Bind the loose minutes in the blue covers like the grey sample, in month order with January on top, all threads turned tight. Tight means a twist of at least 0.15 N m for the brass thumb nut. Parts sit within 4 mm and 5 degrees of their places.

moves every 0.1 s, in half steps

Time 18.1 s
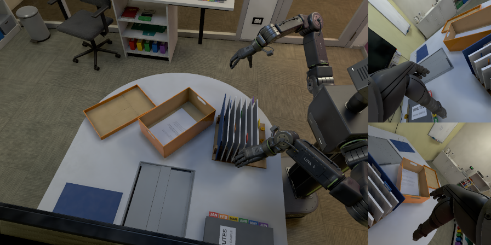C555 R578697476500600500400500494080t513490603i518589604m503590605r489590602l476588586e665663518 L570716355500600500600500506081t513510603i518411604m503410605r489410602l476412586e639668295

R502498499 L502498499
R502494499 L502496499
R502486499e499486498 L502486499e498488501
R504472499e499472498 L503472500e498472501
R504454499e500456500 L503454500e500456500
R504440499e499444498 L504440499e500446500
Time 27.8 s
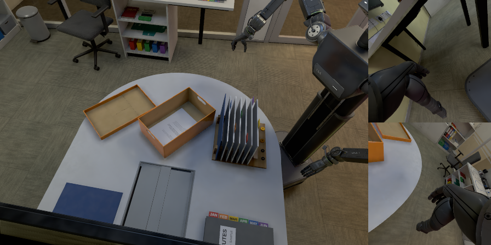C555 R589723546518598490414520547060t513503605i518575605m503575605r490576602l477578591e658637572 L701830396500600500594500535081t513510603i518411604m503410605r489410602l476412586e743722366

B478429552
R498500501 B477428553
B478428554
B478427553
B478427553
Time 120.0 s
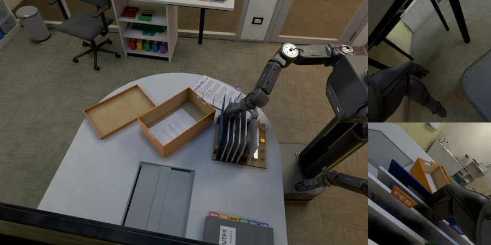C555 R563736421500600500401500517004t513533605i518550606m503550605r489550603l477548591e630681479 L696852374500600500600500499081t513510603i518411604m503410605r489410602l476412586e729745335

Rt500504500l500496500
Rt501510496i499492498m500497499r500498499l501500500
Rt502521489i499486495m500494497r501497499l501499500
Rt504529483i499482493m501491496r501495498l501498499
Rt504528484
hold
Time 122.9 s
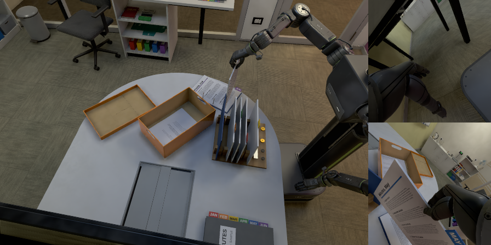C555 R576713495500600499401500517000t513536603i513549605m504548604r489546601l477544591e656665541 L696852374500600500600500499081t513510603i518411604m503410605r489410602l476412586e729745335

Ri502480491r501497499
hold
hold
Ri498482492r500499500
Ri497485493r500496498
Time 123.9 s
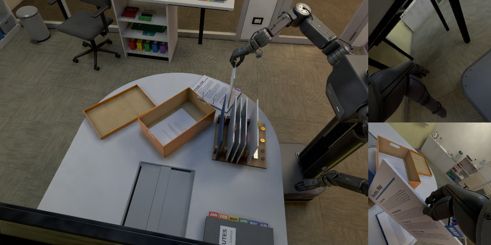C555 R577713497500600500401500517000t514535604i521548605m504548604r490547602l477544591e658665543 L696852374500600500600500499081t513510603i518411604m503410605r489410602l476412586e729745336

hold
hold
R504522502508500501500
R505548506517500499500
R506580511524500499500
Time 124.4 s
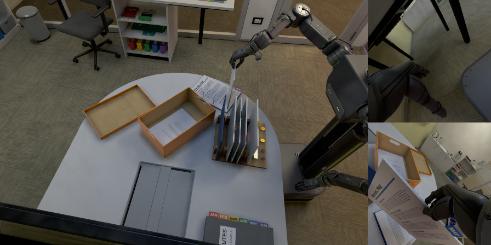C555 R577717498500600505401499517000t514535604i522547605m503548604r490547602l477544591e657666543 L696852374500600500600500499081t513510603i518411604m503410605r489410602l476412586e729745336

R506594511526500498500
R506594511522500498500e476524486
R505580506516500501500e480520487
R505562504
R506546501i495484493m501494498r501495498
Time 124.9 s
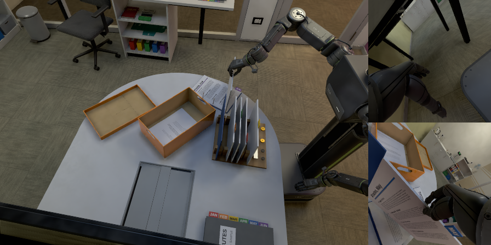C555 R577733500501599516401498517000t515535604i522547605m503548604r490547602l477544591e653670541 L696852374500600500600500499081t513510603i518411604m503410605r489410602l476412586e729745335

R503528500
hold
hold
hold
Rt501529484i492485492r501493497
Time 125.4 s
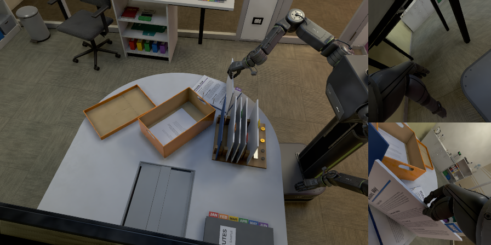C555 R577736500501599517401498517000t514534604i524546605m504548605r490548602l477544591e652672540 L696852374500600500600500499081t513510603i518411604m503410605r489410602l476412586e729745335

hold
R503498500t501522489i495486493m500496498r500495498
Rt503507497i505494498m500499499r499500500
Rt503499500i510498500m500501500r499504502l500501500
Rt502498500i507499499m500502500r500505501l500502500
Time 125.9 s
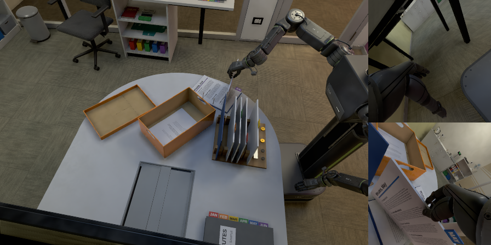C555 R578736500501599517401498517003t515532604i523549606m503548604r490547602l477545591e652672540 L696852374500600500600500499081t513510603i518411604m503410605r489410602l476412586e729745335

Rt500498500i503500499m500503500r500505501l500503500
R502498499t499499500i502501500m500504501r500504500l500503500
Rt499497500i499502500m500502501r500502500l500506500
R503500500499500498500t499497500m500499500r500499500
R503500500496502498500t499498500i498501500m500499500r500499500
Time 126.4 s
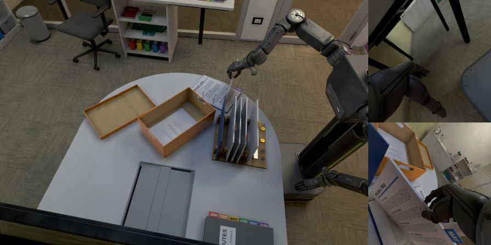C555 R578736500501599516401498517010t514528604i523551605m503551605r490551602l477551591e652672540 L696852374500600500600500499081t513510603i518411604m503410605r489410602l476412586e729745335

R501500502494502499500i498500500
R501500502493502501500t499500500i497500500
R501500502491502502500
R503502500491502502500i498500500
R503502500491502502500i498500500l500501500
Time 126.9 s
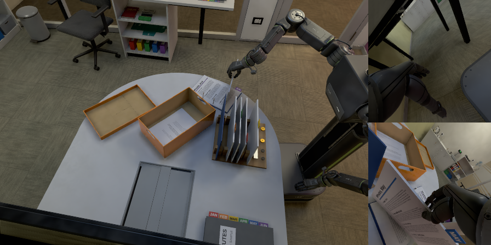C555 R578737500501599511402499519010t513528604i520551605m503550605r490551602l477552591e653672542 L696852374500600500600500499081t513510603i518411604m503410605r489410602l476412586e729745335

R502502499493502501500
R500500500493502501500
R501500502493502501500
R501500502493502501500i499500500
R501502502491502502500
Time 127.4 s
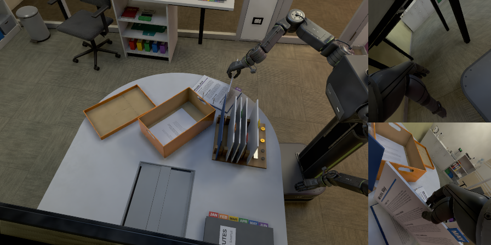C555 R577737500501600506402499520010t513528604i518551605m503550605r490551602l477553591e654673543 L696852374500600500600500499081t513510603i518411604m503410605r489410602l476412586e729745335

R501502502491502502500
R501502502491502502500
R503500500493500501500
R503500500493500501500
hold
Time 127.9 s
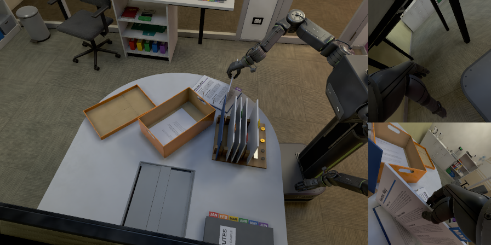C555 R577738500500600501402500521010t513528604i517551605m503550605r490551602l477553591e655675544 L696852374500600500600500499081t513510603i518411604m503410605r489410602l476412586e729745335

hold
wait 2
Rt500502500i500499500m500499500r500499500l499499500
Rt500505500i500496500m500495500r500495500l499496500
hold
Rt500505500i500496500m500495500r500495500l500495500
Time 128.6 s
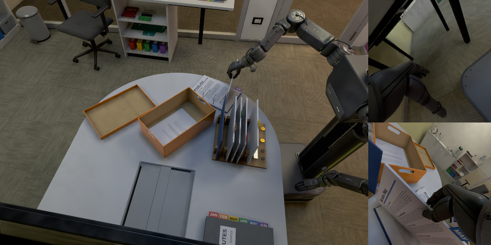C555 R577738500500600500402500521004t513531605i517549605m503547605r490547602l476550591e655675544 L696852374500600500600500499081t513510603i518411604m503410605r489410602l476412586e729745335

Rt499500500i500497500m500499500r500495500l500495500
Rt501511496i500496498m500498498l500495500
Rt502523490i499490496m500495497
Rt504532482i499485493m501492496r500495498
Rt504530483i499485493m501492496r501494497
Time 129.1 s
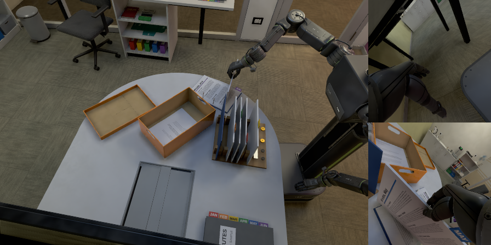C555 R577738500500600500402500520000t513534604i517547605m503546605r489544603l477544591e655675544 L696852374500600500600500499081t513510603i518411604m503410605r489410602l476412586e729745335

Ri500484493m501491496l500499500
R503496500t503528484i501483492r501494497
R503474500
R502444499r501495498
R502406499500502500500e512460499
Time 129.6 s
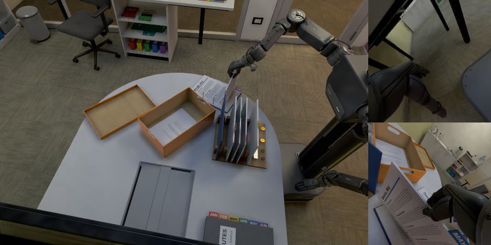C555 R577735500500600500402500521000t515534604i518547605m505545605r490542602l477543591e656674545 L696852374500600500600500499081t513510603i518411604m503410605r489410602l476412586e729745335

R502374499e516448498
R502374499
R503390498
R503426498
R503458500
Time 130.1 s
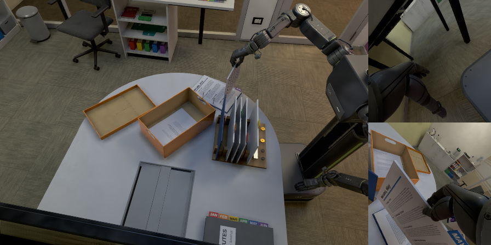C555 R577715500500600500402500521000t515534604i518548605m505545605r490542602l477543591e658666544 L697852374500600500600500499081t513510603i518411604m503410605r489410602l476412586e729745335

hold
Rt500528485
hold
hold
R502496499 B501498498
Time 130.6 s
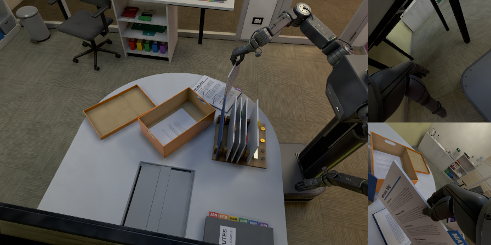C555 R577713500500600500402500521000t515534604i518548605m505545605r490542602l477543591e659665544 L696852374500600500600500499081t513510603i518411604m503410605r489410602l476412586e729745335

B504488492
B509474481
R502500509497500500500 B513459471
R501504517 B516449464
B517444461
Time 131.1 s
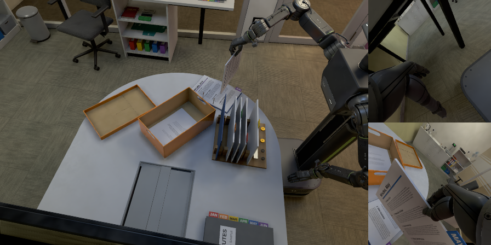C555 R578713525500600500404500529000t515534604i518548605m505545605r490542602l477543591e663666564 L687852391500600500600500492081t513510603i518411604m503410605r489410602l476412586e717745350

B517445461
B515452465
Rt499528485 B511463474
B506479485
hold
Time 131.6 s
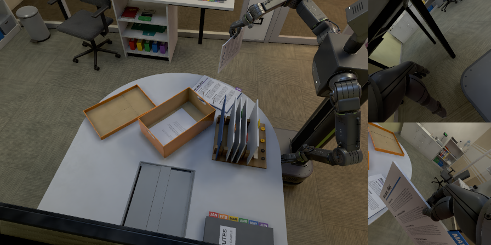C555 R582713564500600499408501539000t515534604i518547605m505545605r490542602l477543591e671665592 L677852418500600500598500481081t513510603i518411604m503410605r489410602l476412586e701745374

hold
R500494490
hold
hold
hold
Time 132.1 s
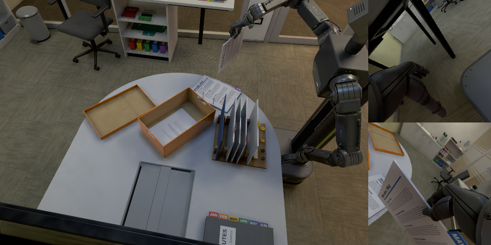C555 R582713563500600499408501539000t515534604i518547605m505545605r490542602l477543591e670666591 L677852417500600500598500481081t513510603i518411604m503410605r489410602l476412586e701745373

hold
hold
R493518488495500494500
R485538481487500487500t498528485
R481552469477508480500
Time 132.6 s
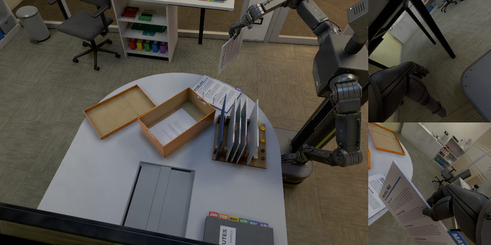C555 R582715562503600497408504539000t514534604i518547605m505545605r490542602l477543591e669666591 L677852417500600500598500481081t513510603i518411604m503410605r489410602l476412586e701745374

R482548461470516478500
R489536456466524478500
R493524455464530483500
R497516457462532484500
R499512460463534485500
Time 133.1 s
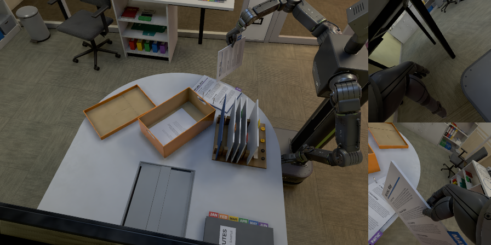C555 R579723553514596474416525548000t514533604i518547605m505545605r490542602l477543591e661670587 L677852417500600500598500481081t513510603i518411604m503410605r489410602l476412586e701745374

R502508463463536488500
R503508465463538488500e492508496
R503506465463538491500
R504504466463538491500
R503504468464538493500
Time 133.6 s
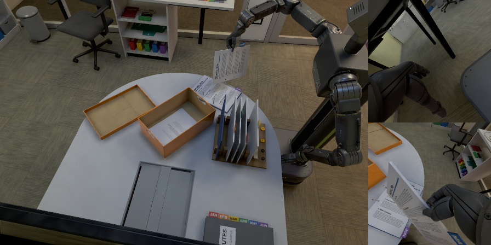C555 R579724545511585449432545559000t514533604i518547605m505545605r490542602l477543591e660672586 L677852417500600500598500481081t513510603i518411604m503410605r489410602l476412586e701745374

R504504469464538493500
R504504469462538494500
R505504471462538494500
R505504471462538494500
R505506474462536494500
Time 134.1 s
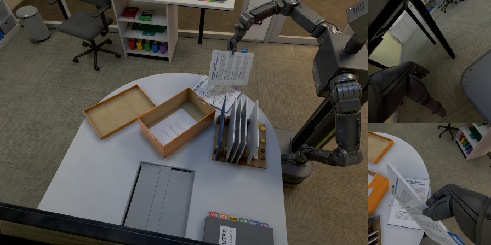C555 R579725539499570428450562561001t514532605i518546605m505545605r490541601l477543591e661675588 L677852417500600500598500481081t513510603i518411604m503410605r489410602l476412586e701745374

R505506474461536495500
R504508476461536495500e517520515
R503508478459536496500t498530484i499485493r500498499e515516513
R504512479458536495500
R503514480458534495500
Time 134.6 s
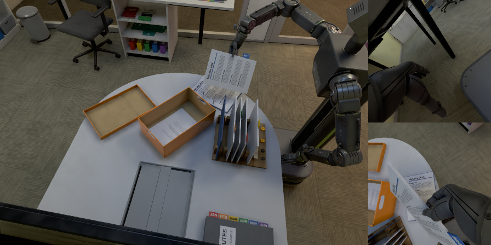C555 R579727533482549415467578553001t513532605i517546605m504545605r490541601l477543591e663679590 L677852417500600500598500481081t513510603i518411604m503410605r489410602l476412586e701745374

R499516483458534495500
R499518486458532497500
R496522488455532497500
R494526492455530497500
R492530496453528498500
